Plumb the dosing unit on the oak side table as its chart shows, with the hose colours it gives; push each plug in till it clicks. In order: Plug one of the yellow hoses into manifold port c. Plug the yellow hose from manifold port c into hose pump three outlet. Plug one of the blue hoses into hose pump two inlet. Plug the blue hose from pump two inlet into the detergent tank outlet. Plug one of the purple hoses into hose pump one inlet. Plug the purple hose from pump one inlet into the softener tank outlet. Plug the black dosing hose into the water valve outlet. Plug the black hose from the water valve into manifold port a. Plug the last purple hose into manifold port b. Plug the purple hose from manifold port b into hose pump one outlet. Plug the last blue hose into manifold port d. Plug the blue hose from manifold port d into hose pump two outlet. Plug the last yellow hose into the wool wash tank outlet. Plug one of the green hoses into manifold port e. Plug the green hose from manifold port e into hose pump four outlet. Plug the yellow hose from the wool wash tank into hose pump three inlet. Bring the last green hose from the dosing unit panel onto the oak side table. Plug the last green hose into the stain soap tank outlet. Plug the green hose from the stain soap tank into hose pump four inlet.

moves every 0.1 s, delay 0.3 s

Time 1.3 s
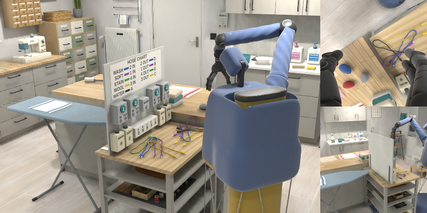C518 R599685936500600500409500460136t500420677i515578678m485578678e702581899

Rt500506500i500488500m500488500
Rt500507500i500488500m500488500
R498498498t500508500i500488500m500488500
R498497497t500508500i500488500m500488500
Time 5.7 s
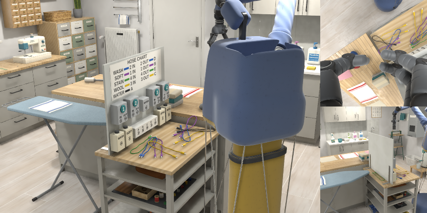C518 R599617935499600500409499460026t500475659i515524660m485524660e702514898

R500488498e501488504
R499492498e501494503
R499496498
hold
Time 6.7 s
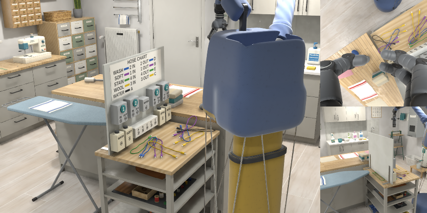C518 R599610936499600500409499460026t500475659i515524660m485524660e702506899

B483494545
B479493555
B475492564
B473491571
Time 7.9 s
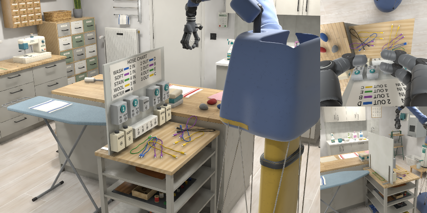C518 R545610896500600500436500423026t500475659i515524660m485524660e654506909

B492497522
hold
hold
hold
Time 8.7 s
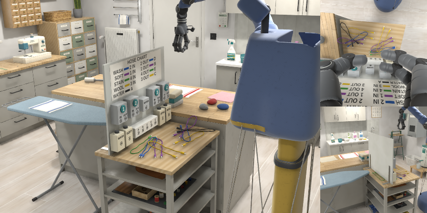C518 R532610877500600500449499414026t500475659i515524660m485524660e637506907

R498540492e489518514
R498548490501500502500e486520515
R498552489501500502500e484523516
R498553488501500503500e482525515
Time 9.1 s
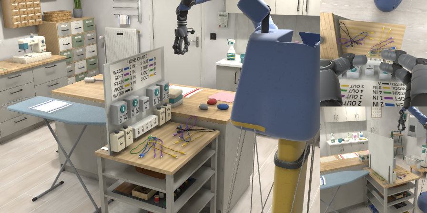C518 R532615876499600500449500414026t500475659i515524660m485524660e635508909

R499553488501499503500e480526514
R499552488501499503500e478526513
R498553488e476527513
R498553488501500503500e474529511
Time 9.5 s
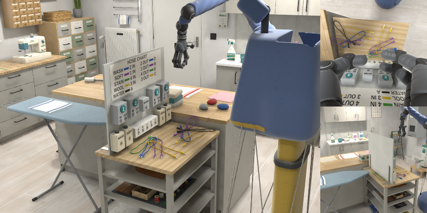C518 R530641872497600502449500414026t500475659i515524660m485524660e624519915

R498553489e474530510
R498553489501500503500e473531509
R498553488501500503500e472533508
R498553488501500503500e471533506
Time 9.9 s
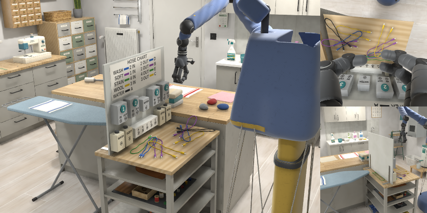C518 R529664868494600504450500414026t500475659i515524660m485524660e612530919

R498553489501499503500
R498553489501499503500
R498552489501500503500e472539503
R498549490
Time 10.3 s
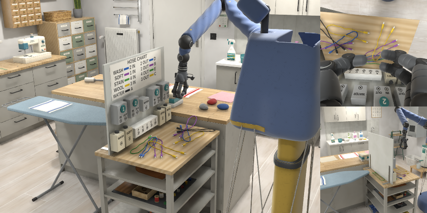C518 R528688864492600505450500414026t500475659i515524660m485524660e598543920

R498539491501500502500e484541507
R499528493e494542511
R500515496e501527510
hold
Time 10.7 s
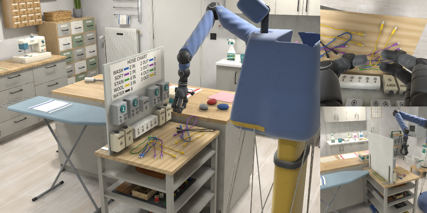C518 R526710860490599506450500414026t500475659i515524660m485524660e586559921

hold
hold
R500502497501492500500e509519511
R500505497501483500500e517535519
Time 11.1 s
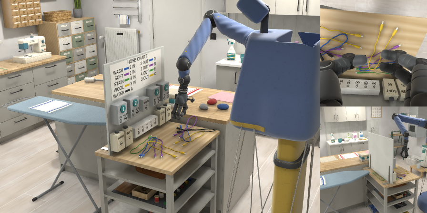C518 R526716859488599507450500413026t500475659i515524660m485524660e586565923

R501509497500475499500e517537518
R501510497500469499500
R500511495501467499500
R500511493501466499500e506523507
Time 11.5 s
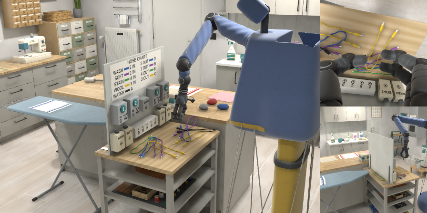C518 R526718859488599505465501406026t500475659i515524660m485524660e590576928

R500511493501466499500e509525509
R501512496500466499500e506515505
R501512496500466499500e499506500
R501511495500466498500e496506499
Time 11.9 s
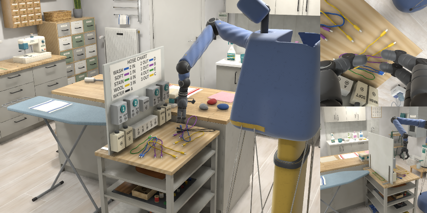C518 R526723857489599500514502401026t500475659i515524660m485524660e592584930

R500511494501466499500e501520503
R500512495501466499500e501522503
R501512495500467499500e496511499
R500511495499467499500
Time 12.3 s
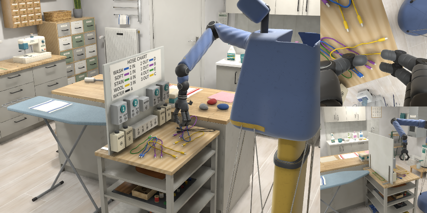C518 R526729856493600496561501421026t500475659i515524660m485524660e590588930

R501511495499466499500
R501511494499466500500e498513500
R500511495499466500500e499519501
R501512496498466500500
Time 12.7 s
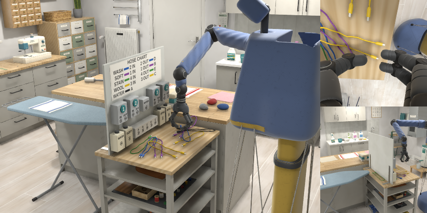C518 R527734854497600493592500460026t500475659i515524660m485524660e587591928

R500511495498466500500
R500512495499466500500
R500511494499466500500e492515496
R500511494498466500500e494517497
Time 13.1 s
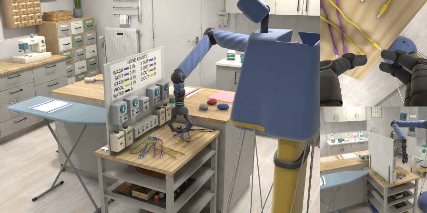C518 R527740852502600490599499510026t500475659i515524660m485524660e584596927

R501512495498467500500
R500511495499469500500
R500508496499475500500
R500505496499481500500e494507495
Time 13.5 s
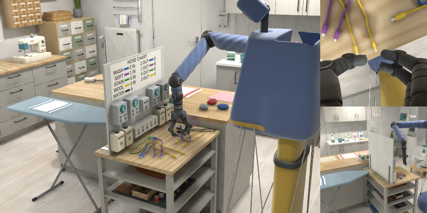C518 R527745851508599490582499558026t500475659i515524660m485524660e579600924

R501502497500490500500e498508499
R501500499
hold
hold
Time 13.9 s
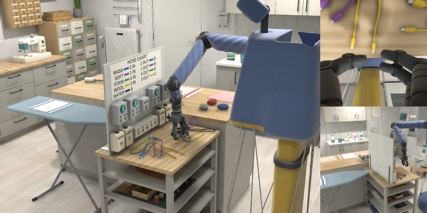C518 R527749849511599492557500582026t500475659i515524660m485524660e576602922

R500510497
R500523497500501500500
R501535497501502499500
R501540497501502499500
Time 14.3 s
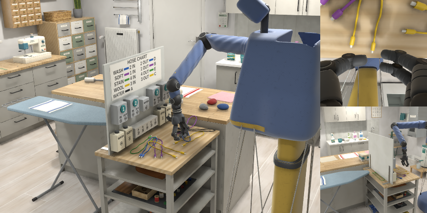C518 R527749850511599492557500582026t500475659i515524660m485524660e576602922

R501537497501502500500e500537496
R501530498e507537500
R501521499e506527500
R502514498
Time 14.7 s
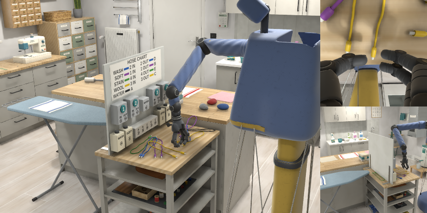C518 R527765849513599493559498581026t500475659i515524660m485524660e573617919

R500506498
hold
hold
hold
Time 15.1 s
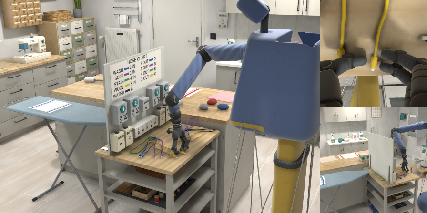C518 R527774849512599493559498580026t500475659i515524660m485524660e574624918

hold
R500500499
R500501499500501499500
R500499499500500500500
R500498498
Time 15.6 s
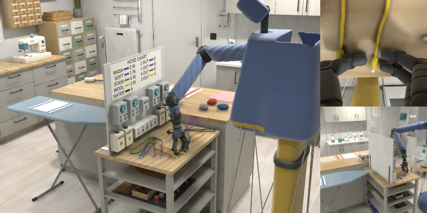C518 R527774849512599493559498580026t500475659i515524660m485524660e574624918

R500499498500500500500
R501499499
R501499499
hold
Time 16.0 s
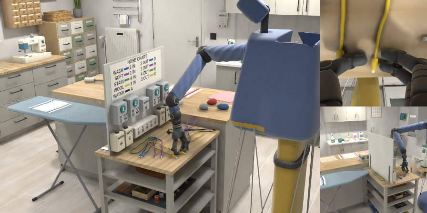C518 R527774849512599493560498580026t500475659i515524660m485524660e574624918

Rt500502500i500498500m500498500
R500500498t500505500i500495500m500495500
R501501498m500495500
R501501498t500504500i500495500m500495500
Rt500503500i500496501m500495500
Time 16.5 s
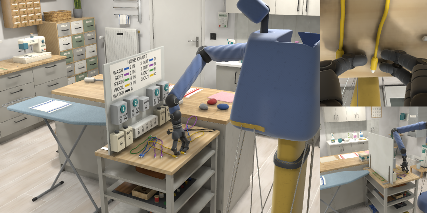C518 R527775849512599493560498580022t500477659i515522660m485522660e574624918

Ri500496501m500495500
Rt500503500i500496501m500495500
Rt500504500i500496501m500495500
Rt500501500i500496501m500499500
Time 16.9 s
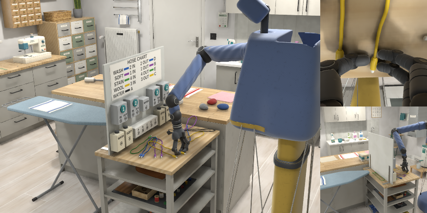C518 R527775849512599493560498580013t500481659i515517659m485517660e574625918

Rt500499499i500496501
Rt500498499i500496501
Ri500496500
Ri500496501
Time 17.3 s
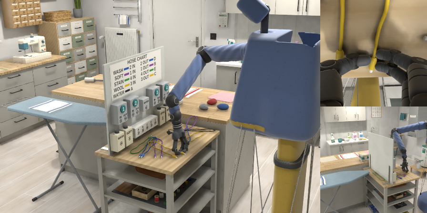C518 R527775849512599493560498580009t500482659i515513659m485514661e574625918

Ri500496501
Ri500496501
Ri500496501
Ri500495501
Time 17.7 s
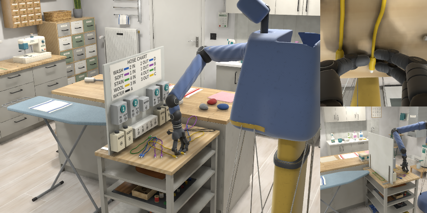C518 R527775849512599493560498580009t500480659i515509659m485514661e574625918

hold
Rt500503499i500499500m500498499
Rt500509497i500496498m500494497
Rt500513494i500493495m500490495
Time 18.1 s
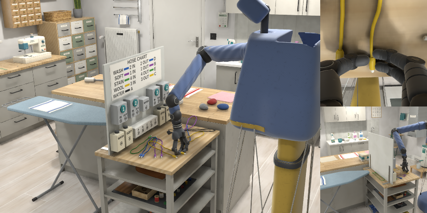C518 R527775849512599493560498580008t500480659i515506660m485514661e574624918

Rt500515492i500490494m500488494
hold
hold
hold
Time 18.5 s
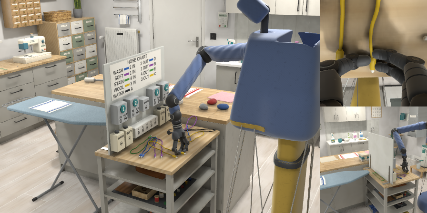C518 R527775849512599493560498580004t500484658i515506659m485513660e574625918

Rt500512494
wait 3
R500492498
R500481499
R500466500500502500500t500510495i500491495m500489495
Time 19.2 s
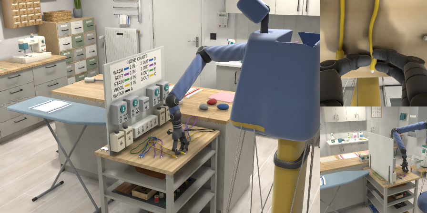C518 R527775849512599493560498580003t500484657i515506659m485514660e574625918

R499457502499505499500
R496457506497513498500
R493463510494520498500t500509495i500491495m500490495
R491468513493524498500e532490520
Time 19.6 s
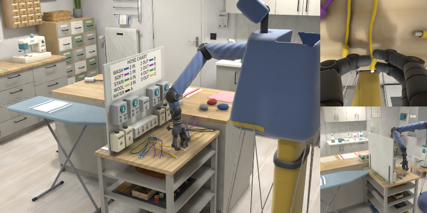C518 R527762849512599492563499578003t500484658i515506660m485513661e577617921

R491470513493525498500e531492518
R491471513494525498500e532495517
R492471512494525498500i500492495e532497516
R492470512493525498500e534497516
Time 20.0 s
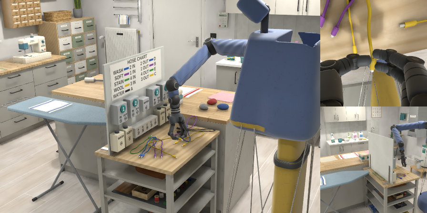C518 R524749853510598481582503557003t500484658i515506660m485513661e586612928

R491470512493525499500e534495515
R492471512494525499500e532497513
R492470512494525498500
R492472511494525498500
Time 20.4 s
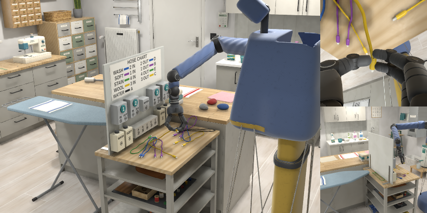C518 R520737859503595470597504523003t500484658i515506661m485513661e599610935

R492472512493525499500
R492474513493524500500
R492478516494524500500
R491486521495525501500
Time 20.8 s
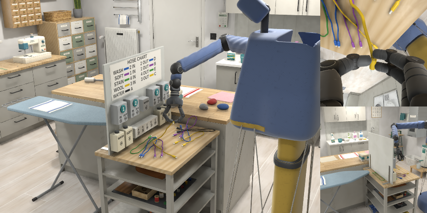C518 R515723865491592461598502480003t500484658i515506661m485513661e616608941

R491494526496526501500e530506506
R490498527499525499500
R489498527503525497500
R489499527505525495500
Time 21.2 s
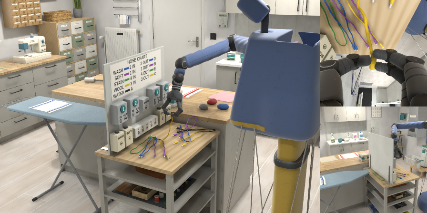C518 R512717873477589460586499450003t500484658i515507661m485513661e627610944

R489499527505525494500
R489500525505524494500
R489503523505524494500e484499497
R489507521504525494500t500508497i500493496m500492496e480498496
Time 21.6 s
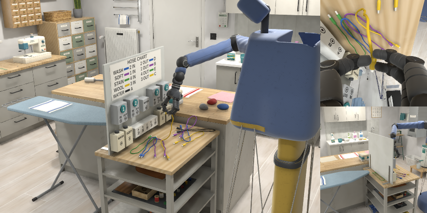C518 R506717887469592475558497419003t500484658i515507661m485513661e630610944

R488512518503525495500t500505498i500495497m500494497
R488517513503525495500t500503499i500496498m500495498
R488520510502525495500
R488523508501525495500
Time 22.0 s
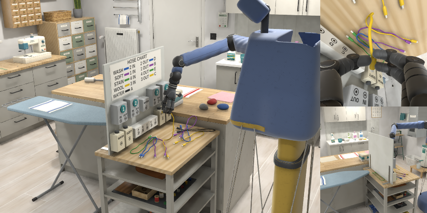C518 R501721897471595490525497403004t500484658i515507661m485513661e623610943

R489527506501526495500
R488528505501526496500
R488528505501525496500e469515487
R486530506501523496500
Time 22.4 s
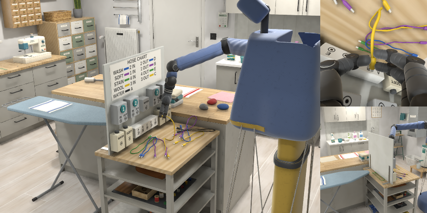C518 R496732902476597501487498401005t500483659i515508662m485513661e612616939

R484531507501520497500
R483529509500512498500
R482525510501505499500
R484521509501502500500
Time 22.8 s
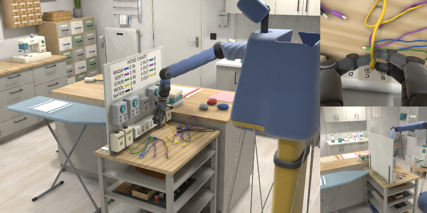C518 R490746905484598508454499411005t500483659i515508662m485513661e599623933

R487516506
R493508503
R498502500
hold
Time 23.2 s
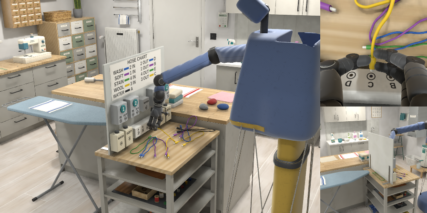C518 R483755910486599509449500414005t500483659i515508662m485513661e592629928

hold
hold
hold
hold
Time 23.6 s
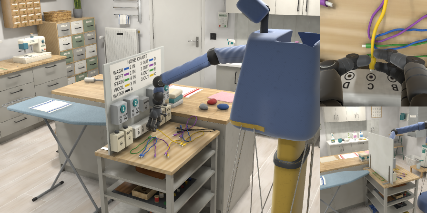C518 R482756910485598509449500414005t500483659i515508662m485513661e592630928

hold
hold
hold
hold
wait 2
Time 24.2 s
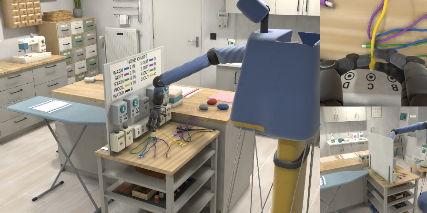C518 R482756910485598509449500414005t500483659i515508662m485513661e592630928

R497497502502499503500
R494496505503499505500
R493496505
R492497503
R493498502
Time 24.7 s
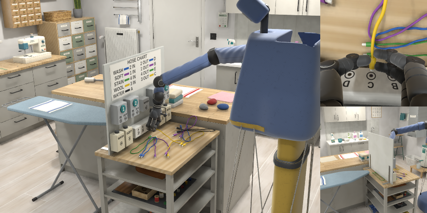C518 R481756912481598511450500413005t500483659i515508662m485513661e593630929

R495498502
R496498502
R497498502
R498498501
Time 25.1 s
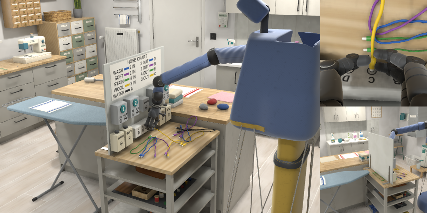C518 R478756913481597511450500413005t500483659i515508662m485513661e592630928

Rt500506498i500494496
hold
Rt500506497i500493495m500494497
R498499500t500507497i500492495m500493497e496499498
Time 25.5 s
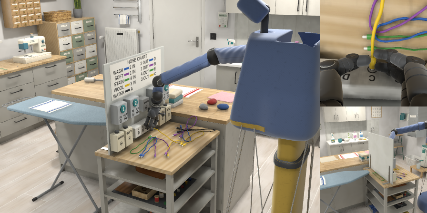C518 R477756914480597511450500413005t500483659i515508662m485513661e591630928

R497499501
R495498502t500507497
R494498502t500508496i500491494m500492496
R493498503
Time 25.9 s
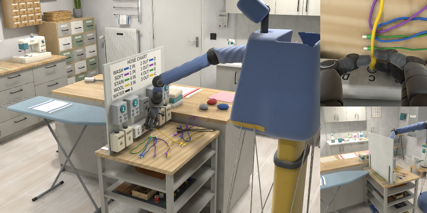C518 R476756914480597511450500413005t500483659i515508662m485513661e590629927

R492499504t500509496
R491499504
Rt500509495i500490494m500490495
R495498502
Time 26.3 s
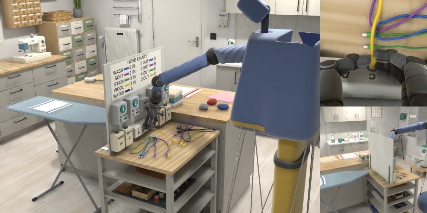C518 R475756915480597511450500413004t500484658i515508662m485513661e589630927

Rt500510495
hold
Rt500511494i500489493m500489494
R497498501t500508495i500492494m500492495
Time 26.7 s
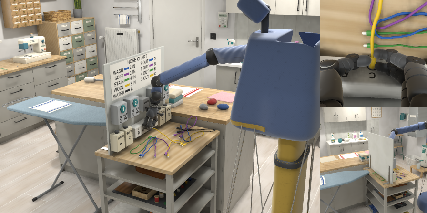C518 R475756915480597511450500413004t500484658i515508662m485513661e589630926

R500498499t500501498i500503497m500501498
R501498498t500493501i500513498m500508499
R501497498t500491502i500514499m500510500
R503497496t500490503i500513499m500510501
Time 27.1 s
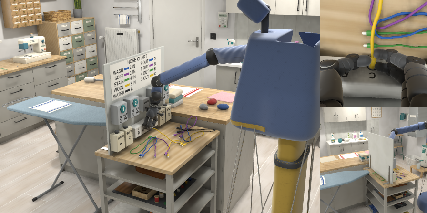C518 R475756915480597511450500413005t500484658i515509661m485513660e589630927

R506497495t500496500i500506500
R509498494
R510498493m500500499
R511496493m500499500
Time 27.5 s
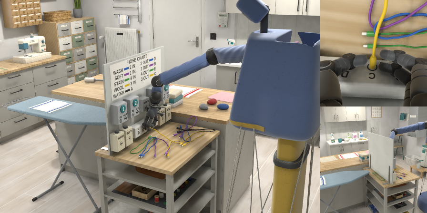C518 R476756914480597511450500413027t500474660i515524660m485524660e590630927

R511493493
R508494494
hold
hold
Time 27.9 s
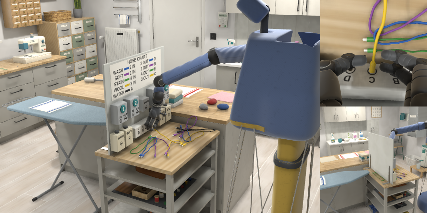C518 R480754912480597511450500413027t500475658i515524660m485524660e594629929

R507488494e503493503
R514479488500497500500
R516480479500486498500
R515488469500475496500
